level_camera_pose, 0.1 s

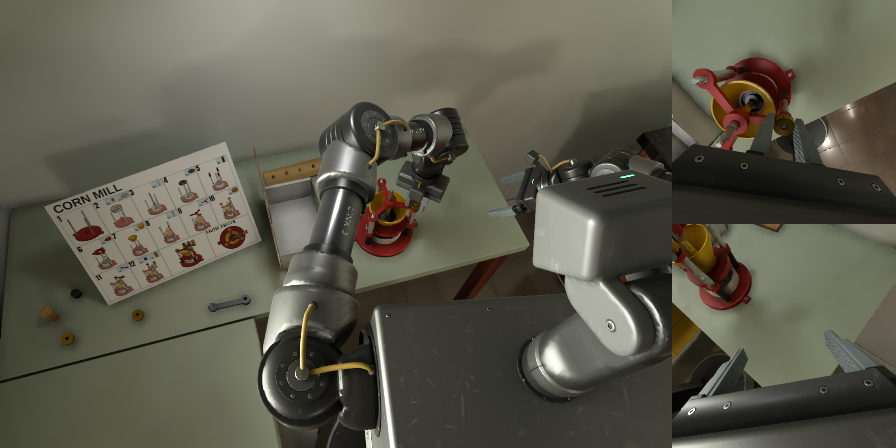R 457 992 658, -56 79 27, 44 0 90, 108. L 222 957 610, 0 100 0, 89 0 -46, 27. Base. Camera 1128, 2 87 50, 100 -2 0
R614748415444579527544500590108 L556739403500600500589500454027 B500500500

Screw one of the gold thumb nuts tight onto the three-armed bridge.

L556739402500600500554500416016
